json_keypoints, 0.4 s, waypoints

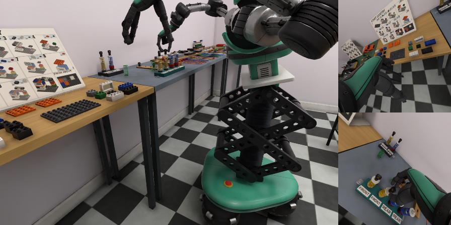R 502 -110 937, -1 0 -100, 100 -7 -1, 24, tips 15 27 124, 23 67 126, 6 67 125, -10 40 62, -22 39 57. L 361 431 1021, -1 -1 -100, -98 -19 1, 96, tips 15 12 123, 21 -106 124, 4 -106 125, -13 -107 122, -28 -104 102. Base. Camera 139 951 1042, 29 -87 -41, -95 -30 -3
{"right": {"points": [502.7, -109.7, 1057.1, 479.6, -108.7, 937.3, 523.8, -111.6, 936.9], "thumb": [14.8, 27.3, 124.4], "index": [23.4, 66.6, 125.5], "middle": [5.9, 66.5, 125.4], "ring": [-9.6, 40.2, 62.3], "little": [-21.6, 39.1, 56.8]}, "left": {"points": [362.7, 432.7, 1141.1, 304.4, 420.2, 1021.9, 418.2, 442.7, 1020.3], "thumb": [15.1, 12.0, 123.1], "index": [21.1, -105.7, 124.2], "middle": [4.0, -106.2, 125.3], "ring": [-12.5, -106.9, 121.6], "little": [-28.1, -104.4, 102.2]}, "base": [0.0, 0.0, 0.000]}

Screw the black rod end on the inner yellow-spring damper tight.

{"right": {"points": [502.0, -110.0, 1057.3, 485.0, -126.0, 937.5, 516.9, -94.9, 937.1], "thumb": [14.8, 26.9, 124.4], "index": [23.3, 67.1, 125.7], "middle": [5.9, 66.7, 125.3], "ring": [-9.5, 40.0, 64.6], "little": [-20.7, 39.2, 59.7]}, "left": {"points": [363.0, 432.6, 1141.0, 304.6, 420.2, 1021.8, 418.4, 442.7, 1020.2]}, "base": [0.1, 0.0, 0.000]}
